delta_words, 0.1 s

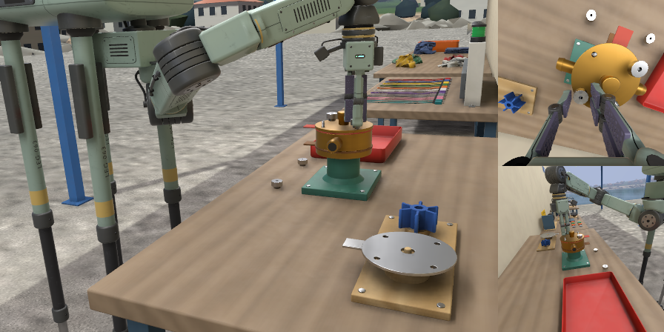R 212 183 943, 0 100 0, 12 0 99, 32. Base. Camera 350, -1 29 96, 100 5 0

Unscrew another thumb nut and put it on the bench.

R up 1 near 1 cw 28 open 2 B500500500
